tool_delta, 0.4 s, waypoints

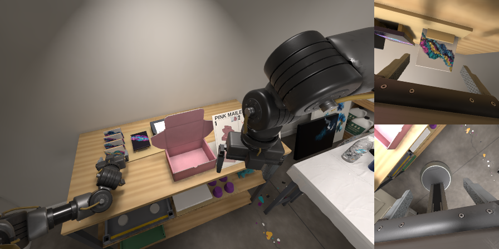R 146 372 222, 0 100 0, 99 0 -15, 110. L -374 661 478, -34 44 83, -93 0 -37, 110. Base. Camera 754, 0 68 74, 100 0 0

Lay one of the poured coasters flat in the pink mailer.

R500500500 L512500541498500499500 B500500500
